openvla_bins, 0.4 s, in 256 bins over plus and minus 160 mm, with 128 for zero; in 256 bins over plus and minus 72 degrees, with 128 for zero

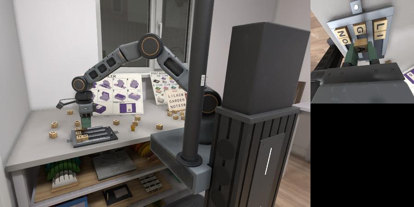R -324 95 796, -3 97 25, -47 -24 85, 28. Base. Camera 1119, 3 -97 -26

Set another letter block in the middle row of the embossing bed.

127 132 129 128 127 128 63 128 128 128
